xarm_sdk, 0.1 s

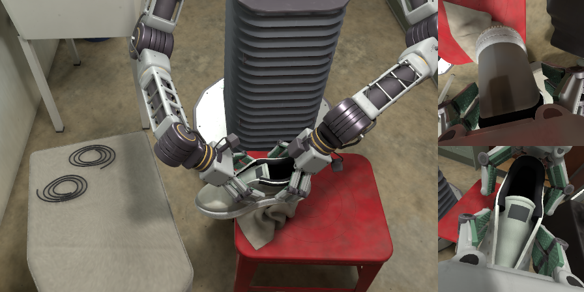R 601 -142 167, 0 76 -66, 100 1 1, 85. L 600 -76 173, 1 -52 -86, 100 1 0, 112. Camera 1181 -262 996, -64 4 -76, 6 100 1
right.set_servo_cartesian([601.1, -141.9, 166.5, 179.2, -49.1, 91.1])
right.set_gripper_position(643)
left.set_servo_cartesian([600.2, -75.7, 172.9, 179.8, 31.2, 90.3])
left.set_gripper_position(848)

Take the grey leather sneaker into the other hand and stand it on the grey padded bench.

right.set_servo_cartesian([601.2, -144.4, 167.9, 179.1, -49.1, 91.1])
right.set_gripper_position(569)
left.set_servo_cartesian([600.0, -73.9, 174.8, 179.8, 31.2, 90.3])
